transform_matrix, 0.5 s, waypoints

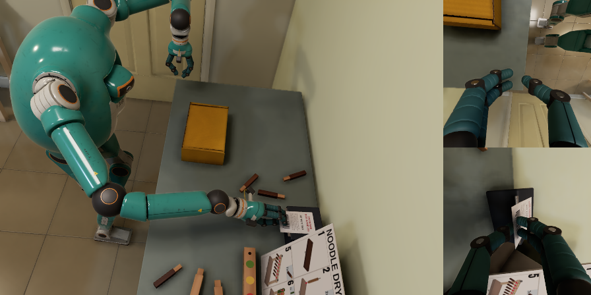R 733 -411 932, 90 6 -42, 42 1 91, 0, tips 0 -9 146, 12 7 147, -12 7 148. L 339 165 1001, 1 0 -100, -100 -1 -1, 14, tips 0 16 145, 12 -15 147, -12 -15 147. Base. Camera 476 -974 1956, 4 63 -77, 99 6 10
right matrix: -0.062 0.424 0.904 0.733 0.998 0.013 0.063 -0.411 0.015 0.906 -0.424 0.932; gripper: 0.000; thumb: 0.000 -0.009 0.146; index: 0.012 0.007 0.147; middle: -0.012 0.007 0.148
left matrix: 0.006 -1.000 0.006 0.339 -1.000 -0.006 0.001 0.165 -0.001 -0.006 -1.000 1.001; gripper: 0.014; thumb: 0.000 0.016 0.145; index: 0.012 -0.015 0.147; middle: -0.012 -0.015 0.147
base: 0.000 0.000 0.000

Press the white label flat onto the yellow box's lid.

right matrix: -0.062 0.425 0.903 0.734 0.998 0.013 0.063 -0.411 0.015 0.905 -0.425 0.931; thumb: 0.000 0.002 0.141; index: 0.012 0.000 0.143; middle: -0.012 -0.002 0.143
left matrix: 0.006 -1.000 0.005 0.339 -1.000 -0.006 0.001 0.165 -0.001 -0.005 -1.000 1.001; thumb: 0.000 0.016 0.146
